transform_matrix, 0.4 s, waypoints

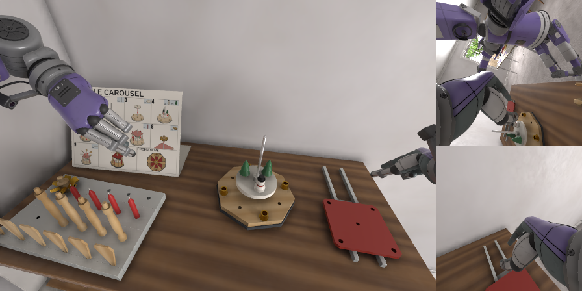R 598 -339 973, 44 38 -81, 66 -75 0, 22, tips 15 21 125, 15 73 126, 6 43 74, -10 40 66. L 440 230 1096, 28 -45 -85, 69 70 -15, 18, tips 15 -24 124, 16 -70 125, 6 -44 74, -10 -40 66. Base. Head 9 36. Camera 178 13 1313, 80 12 -59, 15 -99 0
right matrix: 0.608 0.661 0.441 0.598 0.537 -0.751 0.385 -0.339 0.585 0.002 -0.811 0.973; gripper: 0.022; thumb: 0.015 0.021 0.125; index: 0.015 0.073 0.126; middle: 0.006 0.043 0.074; ring: -0.010 0.040 0.066
left matrix: -0.667 0.693 0.275 0.440 0.545 0.705 -0.453 0.230 -0.508 -0.152 -0.848 1.096; gripper: 0.018; thumb: 0.015 -0.024 0.124; index: 0.016 -0.070 0.125; middle: 0.006 -0.044 0.074; ring: -0.010 -0.040 0.066
base: 0.000 0.000 0.000
head: 0.155 0.633

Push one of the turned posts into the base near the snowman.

right matrix: 0.608 0.661 0.440 0.599 0.537 -0.751 0.385 -0.339 0.585 0.002 -0.811 0.973; index: 0.015 0.073 0.125
left matrix: -0.654 0.757 0.016 0.406 0.756 0.654 -0.023 0.288 -0.028 -0.003 -1.000 1.027; index: 0.015 -0.070 0.125; middle: 0.006 -0.043 0.074; ring: -0.010 -0.041 0.065
